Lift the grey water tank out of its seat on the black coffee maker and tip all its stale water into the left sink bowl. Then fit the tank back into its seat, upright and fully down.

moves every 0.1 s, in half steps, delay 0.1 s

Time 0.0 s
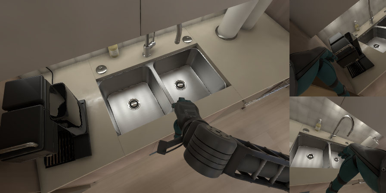C563 R529623290497600503508497600096t515488623i521606624m504606625r487607622e611609240 L406613237503600503526502403096t515512623i521394624m504394625r487393622e369608142

hold
B500497500
B500488500
B500476500
B500464500
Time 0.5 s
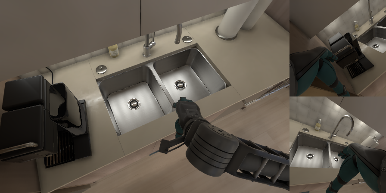C563 R531623291497600503507497600096t515488623i521606624m504606625r487607622e612609240 L408613238503600503526502403096t515512623i521394624m504394625r487393622e371608143

B500454500
B500445501
B500438501
B500433501
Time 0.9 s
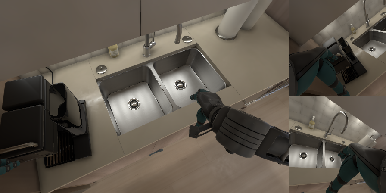C563 R550623300497600503507497600096t515488623i521606624m504606625r487607622e628609248 L426613246503600503526502403096t515512623i521394624m504394625r487393622e387608150

B500431500
B499431500
B499433501
B500438501
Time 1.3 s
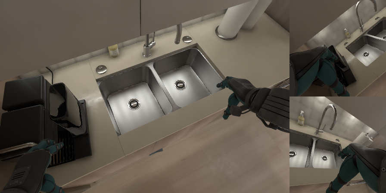C563 R576623311497600503507497600096t515488623i521606624m504606625r487607622e654609259 L452613258503600503526502403096t515512623i521394624m504394625r487393622e413608162

B500444501
B500453500
B500462500
B500474500
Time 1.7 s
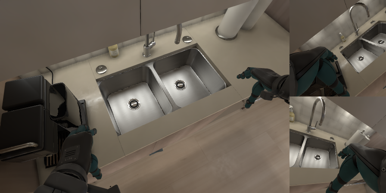C563 R596623321497600503507497600096t515488623i521606624m504606625r487607622e675609270 L473613267503600503526502404096t515512623i521394624m504394625r487393622e434608171

B500486500
hold
hold
hold
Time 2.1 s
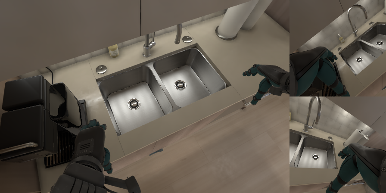C563 R600623323497600503507497600096t515488623i521606624m504606625r487607622e682609273 L477613269503600503526502404096t515512623i521394624m504394625r487393622e441608175

hold
hold
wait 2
L496502503502498501500
L487504511506496501500e497500489
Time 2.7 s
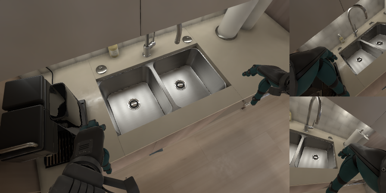C563 R600623323497600503507497600096t515488623i521606624m504606625r487607622e682609273 L477613269503600503526502404096t515512623i521394624m504394625r487393622e441608174

L473510524512494502500e496494482
L457514534520492506500e494490472
L444518538526490507500e493490462
L433522537531490510500e492490451
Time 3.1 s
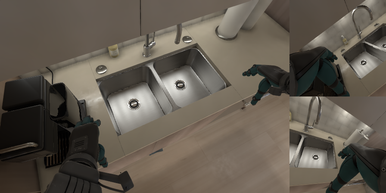C563 R600623323497600503507497600096t515488623i521606624m504606625r487607622e682609272 L472615274500599511530511405096t515512623i521394624m504394625r487393622e440607171

Re499504502 L423524534535492512500e494490443
L420524528534496513500e494488443
L421528517532498512500e495492436
L429526505529502513500e498490440
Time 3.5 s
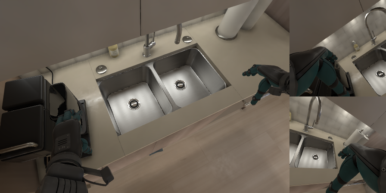C563 R600623323497600503507497600096t515488623i521606624m504606625r487607622e682610273 L457620282492594533533533412096t515512623i521394624m504394625r487393622e439605161

L438530497525506513500e500494444
L450530492519508510500e502498454
L464524488516508508500e502496458
L474520489511506506500
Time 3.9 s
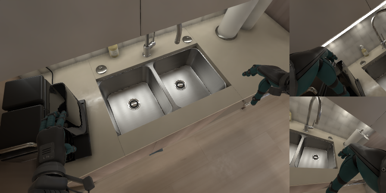C563 R600623323497600503507497600096t515488623i521606624m504606625r487607622e682610273 L444625283486586549526551418096t515512623i521394624m504394625r487393622e439604149

L487514491505504503500
L495506497502502501500
hold
hold
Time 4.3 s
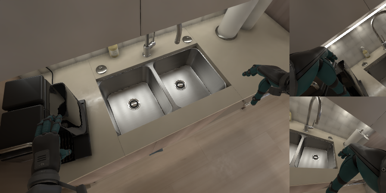C563 R600623323497600503507497600096t515488623i521606624m504606625r487607622e682610273 L440628281485583554522556420096t515512623i521394624m504394625r487393622e439604145

hold
L487504516496500498500t500490501i500510501m500511500r500511500
L474510536492500498500t500489501i500512501m500512500r500512500
L458516557487500495500t500487501i500514501m500512500r500512500
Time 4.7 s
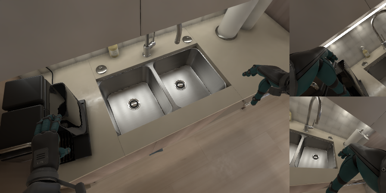C563 R600623323497600503507497600096t515488623i521606624m504606625r487607622e682610273 L438629283486584552522554419093t515507624i521400626m504399625r488399622e439604146

L452518565485500494500t500497500i500499500m500501500
L457516559486500497500t500487501i500506501m500504500r500506500
L469512542489500499500t500496500i500503500m500505500
L484506521i500503500m500505500
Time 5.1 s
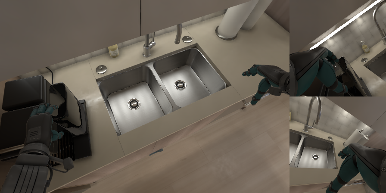C563 R600623323497600503507497600096t515488623i521606624m504606625r487607622e682610273 L430632295488589544523545414073t515495625i521408626m504407625r488409622e439604160

L494502508i500501499m500503500
Lt500491500i500503500m500503500
L500500500t501477498i500511500m500507499
L500500500498500499500t500496500i500502500m500502500r500506500
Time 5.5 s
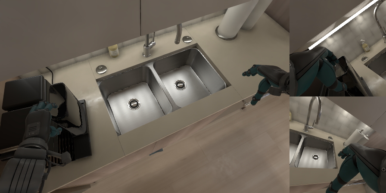C563 R600623323497600503507497600096t515488623i521606624m504606625r487607622e682610273 L428633297488590543524544413064t515491625i521412626m504412625r488410622e439604164

L502512505492502498500t499500500i500502500m500504500r500505500
L505522512486506497500t499499500i500504499m500505500r500505500
L503530515482508495500t500497500i500504500m500505500r500505500
L500532513482506495500i500505500m500505500r500505500
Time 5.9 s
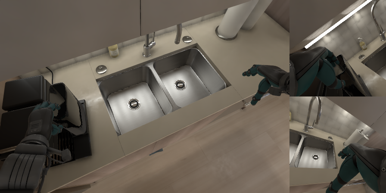C563 R600623323497600503507497600096t515488623i521606624m504606625r487607622e682610273 L429636298491593537522538410050t515483624i521418625m504418625r488416622e439603166

L498532512484504496500t500497500i500505500m500505500r500505500e505494530
L498528508488502498500i500505500m500505500r500505500
L497524505491502500500t500497500i500505500m500505500r500505500
L496526503494500499500t500497500i500505500m500505500r500505500
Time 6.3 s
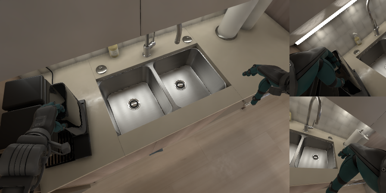C563 R600623323497600503507497600096t515488623i521606624m504606625r487607622e682609273 L429642300494596527520528406041t515480624i521424625m504424625r488422622e440603173

L499524502494500499500t500497500i500505500m500505500r500505500
L499524502494500499500t500496500i500506500m500505500r500505500
L500524504494502499500t500496500i500505500m500505500r500505500
L498522504494502499500t500496500i500506500m500504500r500505500
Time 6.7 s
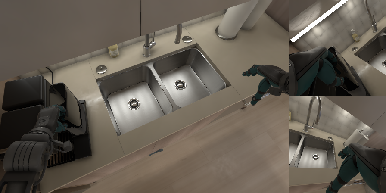C563 R600623323497600503507497600096t515488623i521606624m504606625r487607622e682609273 L428647300495597522520523405031t515476624i521430626m504430625r488428622e441604175

L499512502t500496500i500506500m500505500r500505500
L500504500t500496500i500506500m500505500r500505500
Lt500496500i500506500m500505500r500505500
Lt500496500i500506500m500505500r500505500
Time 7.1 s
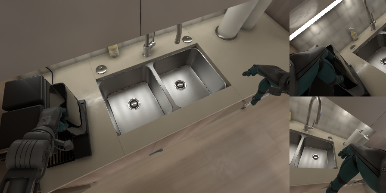C563 R600623323497600503507497600096t515488623i521606624m504606625r487607622e682609273 L428650300495598520519521404020t515472624i521437626m504436625r488434622e441604177

Lt500496500i500506500m500505500r500505500
Lt500501500i500506500m500505500r500505500
Li500506499m500505500r500506500
Li500507499m500505500r500506499
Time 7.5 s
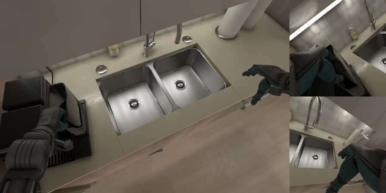C563 R600623323497600503507497600096t515488623i521606624m504606625r487607622e682609273 L428650300495598520519521404013t515471625i521444626m504442625r488438622e441604177

Lm500505500r500506499
Li500503500m500505500r500506499
Lt500490498i500503499m500501499r499510500
Lt502474492i499511495m500504497
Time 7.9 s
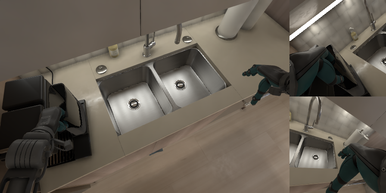C563 R600623323497600503507497600096t515488623i521606624m504606625r487607622e682609273 L428650300495598520519521404010t515473625i521449626m504448625r488444622e441604177

Lt504460483i498519490m500507495
Lt506457479i498520489m500509495r501506498
Lt506457478i498520489r501508497
Lt505457479r501509497
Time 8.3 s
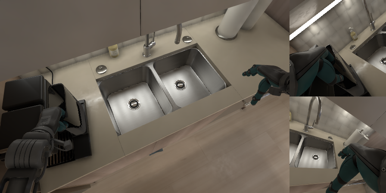C563 R600623323497600503507497600096t515488623i521606624m504606625r487607622e682609273 L428650300496598520519520404003t515470625i521451624m504453621r487446624e441604177

Li498521489m501504498
L498492499
L500482500
L501472503503502499500
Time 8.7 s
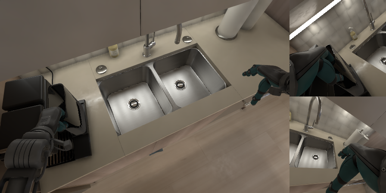C563 R600623323497600503507497600096t515488623i521606624m504606625r487607622e682609273 L429649300496598519519519404003t515470625i520451625m504453622r487446624e441604177

L504466505504506500500
L519468508504510502500
L537474511504510502500
L555482516504508502500i498523487r501505498
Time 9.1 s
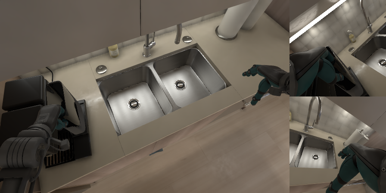C563 R600623323497600503507497600096t515488623i521606624m504606625r487607622e682609273 L431644301497598520514520403003t516469625i520450625m504453622r487449623e441603177

L561488517504506502500
L557492517
L545494513502504501500t502459479i498524486
L525494509
